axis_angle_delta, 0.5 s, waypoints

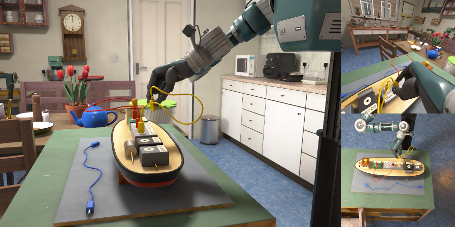R 457 -30 1025, 42 27 -86, 70 -71 12, 3, tips 16 33 125, 16 58 126, 7 45 63, -11 43 56, -22 41 51. Camera 496 734 1136, -11 -98 -19, -99 11 0

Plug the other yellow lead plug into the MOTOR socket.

position: 2.5 7.9 0.2; rotation: 0.80 -0.51 -0.33 18.2; gripper: 0.0; thumb: 0.1 1.4 -0.4; index: 0.3 -1.4 -0.5; middle: 0.0 0.0 0.0; ring: 0.0 0.0 0.0; little: 0.1 -0.1 0.1
